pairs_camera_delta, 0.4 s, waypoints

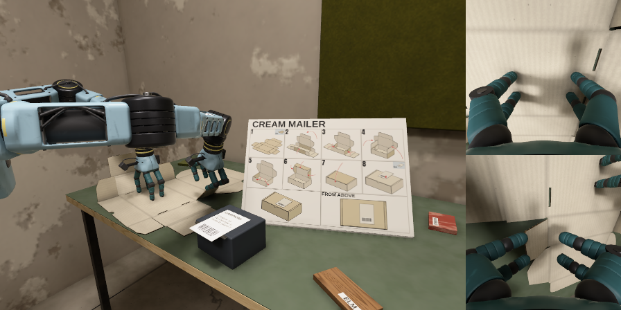R -87 98 883, -19 85 48, -67 -47 58, 39, tips 19 -27 112, 19 28 113, -19 28 112, -19 -27 112. L -292 128 955, 5 96 26, -69 -15 70, 80, tips 19 49 131, 19 -47 131, -19 -46 132, -19 47 131. Base. Camera 374, -4 -97 -26

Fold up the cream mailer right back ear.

R: position x=-40 y=-27 z=+37 rotation rx=-0.2 ry=+0.2 rz=-0.3 grip=+1 thumb thumb_x=+0 thumb_y=+0 thumb_z=+0 index index_x=+0 index_y=+1 index_z=-1 middle middle_x=+0 middle_y=+1 middle_z=+0 ring ring_x=+0 ring_y=+0 ring_z=+0 | L: position x=-2 y=+13 z=+6 rotation rx=-0.5 ry=+0.0 rz=+0.3 grip=+4 thumb thumb_x=+0 thumb_y=+1 thumb_z=+0 index index_x=+0 index_y=-2 index_z=+0 middle middle_x=+0 middle_y=-3 middle_z=+0 ring ring_x=+0 ring_y=+3 ring_z=+0 | base forward=+0 left=+0 turn_left=+0.0
